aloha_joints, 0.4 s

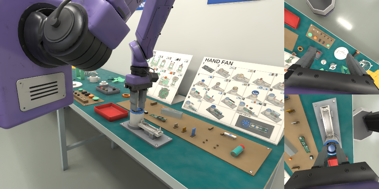R joints 154 28 13 132 114 45 148, 379 -229 89, 0 0 -100, -93 38 0, 29. L joints 151 40 39 89 -13 -109 63, 510 280 329, 0 0 -100, 0 100 0, 94. Torso joints 698. Base. Camera -196 -498 342, 87 38 -31, 42 -90 6
[2.631, 0.700, 0.685, 1.553, -0.231, -1.895, 1.100, 1.00, 2.681, 0.485, 0.224, 2.303, 1.987, 0.781, 2.583, 0.31, 0.698, 0.000, 0.000, 0.000]

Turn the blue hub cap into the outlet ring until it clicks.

[2.631, 0.700, 0.685, 1.552, -0.231, -1.895, 1.100, 1.00, 2.697, 0.491, 0.227, 2.304, 1.993, 0.800, 2.568, 0.31, 0.698, 0.000, 0.000, 0.000]
